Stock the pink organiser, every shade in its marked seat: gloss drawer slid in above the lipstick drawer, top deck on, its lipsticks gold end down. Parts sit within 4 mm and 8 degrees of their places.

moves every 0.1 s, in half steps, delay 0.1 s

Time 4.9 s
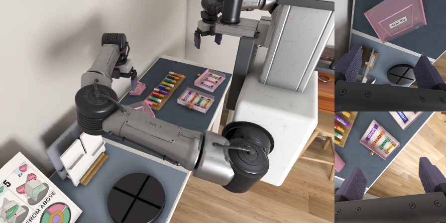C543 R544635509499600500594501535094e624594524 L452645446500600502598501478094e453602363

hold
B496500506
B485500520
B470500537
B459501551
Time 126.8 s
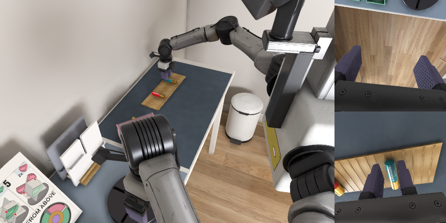C543 R495701537500600500548500588028e568623519 L489620314498600500547500588094e526595244

R500518498
R500508500
hold
hold
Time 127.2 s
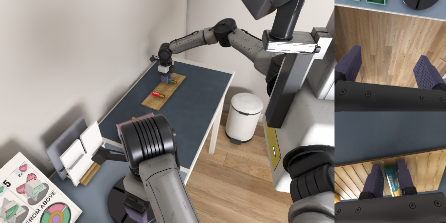C543 R495705537500600500548500588028e567625519 L489620314498600500547500588094e526595244

R500500500500498500486
hold
hold
hold
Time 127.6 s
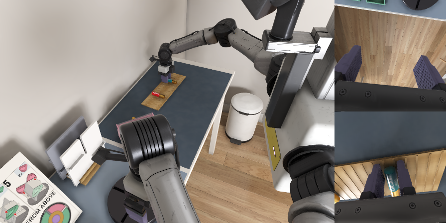C543 R495705537500600500547500588021e567625519 L489620314498600500547500588094e526595244

hold
hold
R500502500500502500494
hold
R500502500500500500500
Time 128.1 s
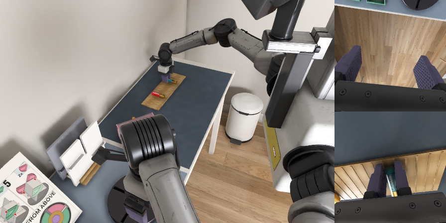C543 R494705537500600500547500588018e567626519 L489620314498600501547500588094e526595244

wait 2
R502492500
R502482500
R500466500e507480503 Le500502500
R498454498
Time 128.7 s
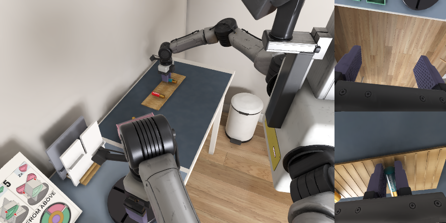C543 R495703537500600500547500588018e568625519 L489620314498600500547500588094e526595244

R497444494500498502500
R496440486503496506500
R491444469506492511500
R487450451509488517500
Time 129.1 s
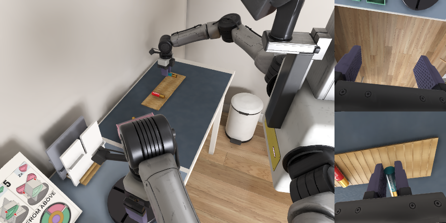C543 R494692536498600501546500589018e572620521 L489620314498600501547500588094e526596244

R484462436510484523500
R481470426510482527500e531490507
R478478422508482529500e521494505
R478480422508482529500e517496504
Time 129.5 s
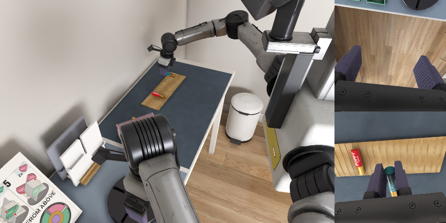C543 R491683523481598508536500593018e579617522 L489620314498600501547500588094e526596244

R480480422508482529500
R480480422507482529500
R480480420505480530500
R477480418505480532500
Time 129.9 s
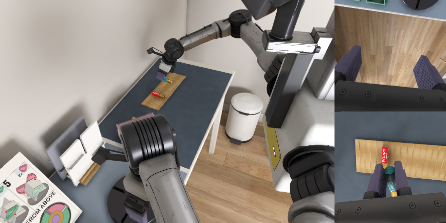C543 R486678505458590510523500597018e582617523 L489620314498600500547500588094e526596244

R480480420505482532500
R480478420503482532500
R479478418501480530500e481500495
R479478418501480530500
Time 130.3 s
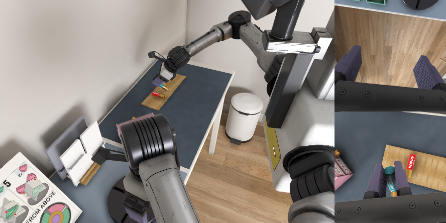C543 R482674488437577505508500600018e581618523 L489620314498600500547500588094e526596244

R479478418501482532500
R481478418499482533500
R481478418497482531500
R481476418497480531500
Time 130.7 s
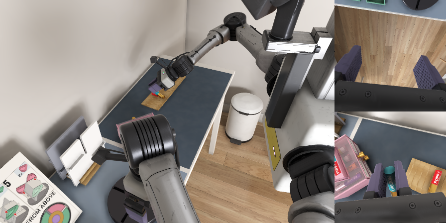C543 R477669469420560495494500600018e575620522 L489620314498600500547500588094e526596244

R481476418497480531500
R483478418495482531500
R483478418493482531500
R484478420491482532500
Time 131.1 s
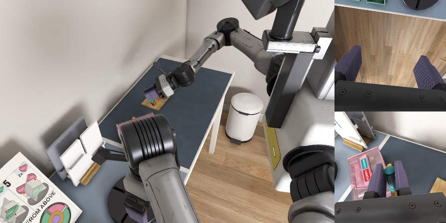C543 R473664451410540481480500598018e568626519 L489620314498600500547500588094e526596244

R486480421490480530500e462540479
R487484425490480530500e464544477
R488492435490482530500e470552476
R490502447490484526500
